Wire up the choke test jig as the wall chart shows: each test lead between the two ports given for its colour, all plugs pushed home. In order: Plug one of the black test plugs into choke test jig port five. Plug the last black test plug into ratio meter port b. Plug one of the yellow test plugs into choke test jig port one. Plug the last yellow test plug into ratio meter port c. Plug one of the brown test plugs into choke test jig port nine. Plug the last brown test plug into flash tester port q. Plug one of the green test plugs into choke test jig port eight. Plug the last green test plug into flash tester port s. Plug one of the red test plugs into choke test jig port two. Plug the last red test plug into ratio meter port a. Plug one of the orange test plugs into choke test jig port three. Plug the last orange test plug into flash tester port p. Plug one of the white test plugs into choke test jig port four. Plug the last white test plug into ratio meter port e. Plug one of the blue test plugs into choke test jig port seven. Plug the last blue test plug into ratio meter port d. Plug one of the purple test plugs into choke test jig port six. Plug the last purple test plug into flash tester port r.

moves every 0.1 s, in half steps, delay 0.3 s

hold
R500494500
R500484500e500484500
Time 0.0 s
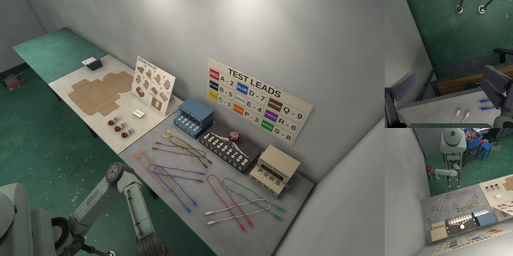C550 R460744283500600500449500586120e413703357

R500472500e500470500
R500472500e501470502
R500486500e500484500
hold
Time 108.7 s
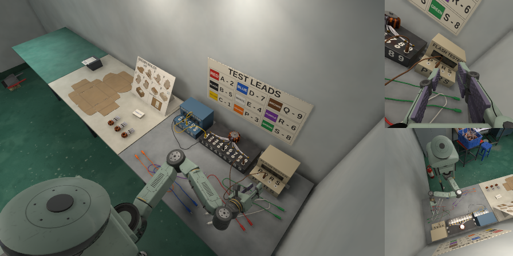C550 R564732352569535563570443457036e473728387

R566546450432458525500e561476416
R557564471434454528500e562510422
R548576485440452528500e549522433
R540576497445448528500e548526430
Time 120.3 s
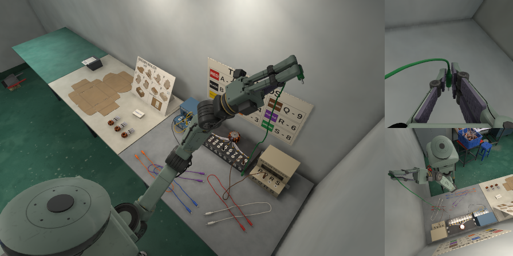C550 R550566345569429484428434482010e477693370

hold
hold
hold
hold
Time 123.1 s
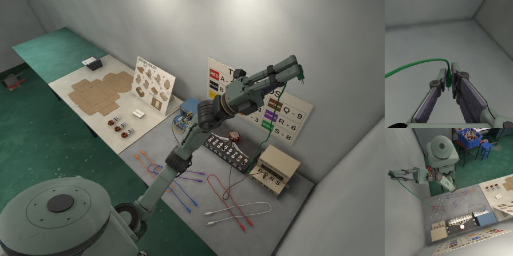C550 R550566345569429484428434482010e477693370

hold
hold
hold
hold
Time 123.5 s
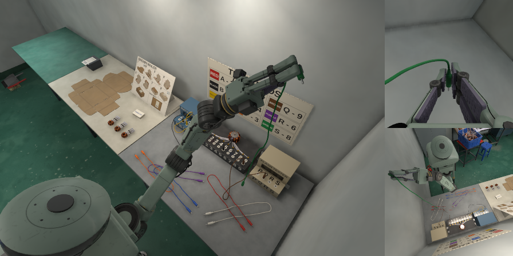C550 R550566345569429484428434482010e477693370

hold
hold
hold
hold
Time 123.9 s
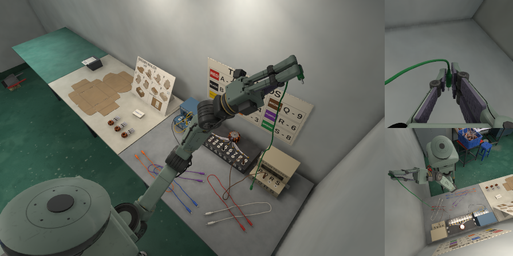C550 R550566345569429484428434482010e477693370

hold
hold
hold
hold
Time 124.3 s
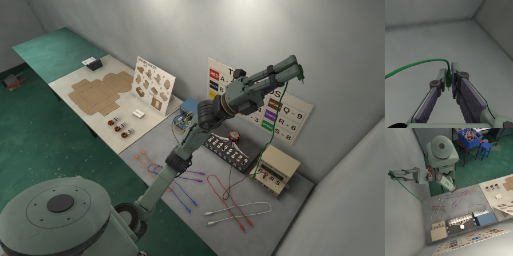C550 R550566345569429484428434482010e477693370

hold
hold
hold
hold
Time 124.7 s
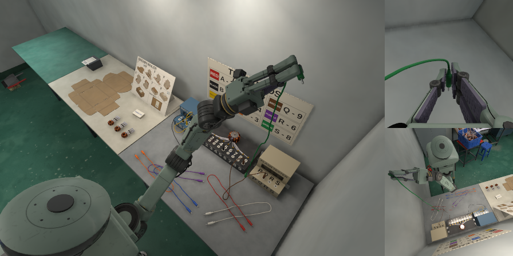C550 R550566345569429484428434482010e477693370

hold
hold
hold
hold
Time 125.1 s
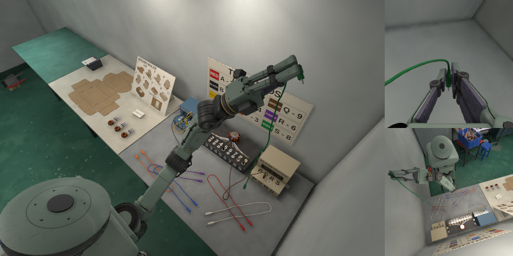C550 R550566345569429484428434482010e477693370

hold
hold
hold
hold
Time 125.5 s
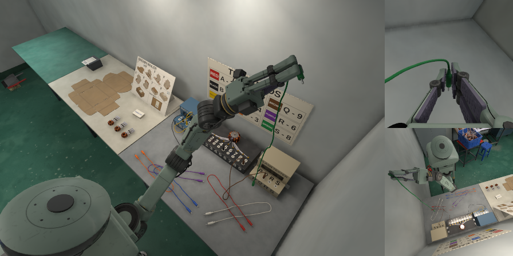C550 R550566345569429484428434482010e477693370

hold
hold
hold
hold
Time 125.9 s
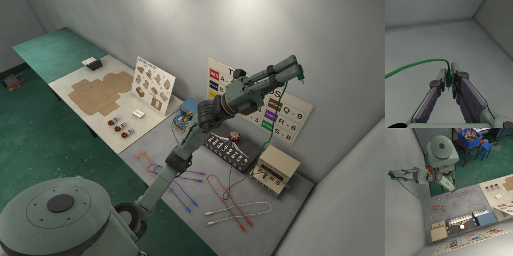C550 R550566345569429484428434482010e477693370

hold
hold
hold
hold
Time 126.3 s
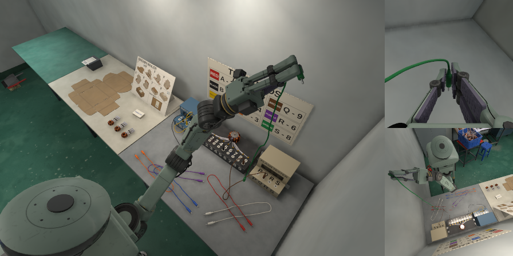C550 R550566345569429484428434482010e477693370

hold
hold
hold
hold
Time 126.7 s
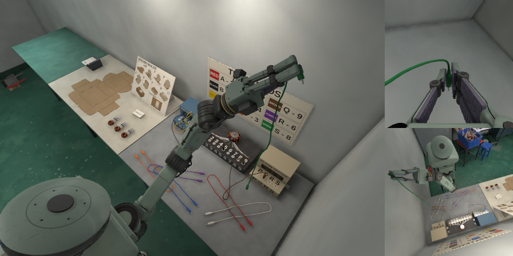C550 R550566345569429484428434482010e477693370

hold
hold
hold
hold
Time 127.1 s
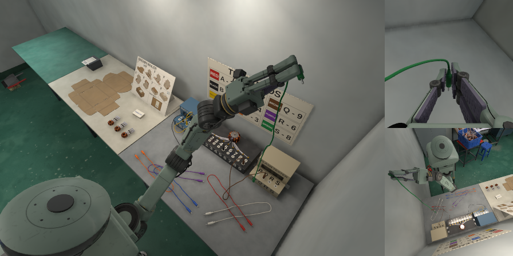C550 R550566345569429484428434482010e477693370

R497520482
R494544462501498504500
R490570442503492518500
R485588424506488532500
